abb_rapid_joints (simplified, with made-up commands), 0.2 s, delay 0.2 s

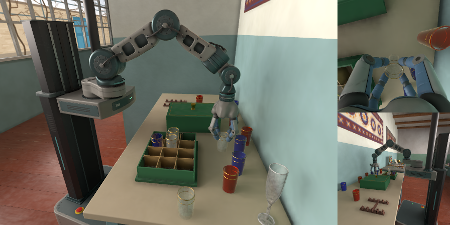R joints 27 -44 54 80 0 46 58, 654 54 75, 0 0 -100, 74 -67 0, 43, tips 0 -29 157, 30 0 158, 0 33 157, -31 0 158. Torso joints 565. Base. Camera 708 -690 481, -35 85 -39, 93 37 -2
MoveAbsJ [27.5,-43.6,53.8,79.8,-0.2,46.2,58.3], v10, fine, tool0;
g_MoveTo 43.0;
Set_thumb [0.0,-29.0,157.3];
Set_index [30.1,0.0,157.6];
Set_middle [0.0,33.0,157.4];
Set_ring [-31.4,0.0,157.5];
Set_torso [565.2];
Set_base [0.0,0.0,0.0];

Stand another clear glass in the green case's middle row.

MoveAbsJ [27.7,-43.9,52.1,80.6,-0.2,47.2,58.3], v40, fine, tool0;
g_MoveTo 24.9;
Set_thumb [0.0,-18.0,153.2];
Set_index [15.8,0.0,151.1];
Set_middle [0.0,16.0,151.3];
Set_ring [-14.7,0.0,151.1];
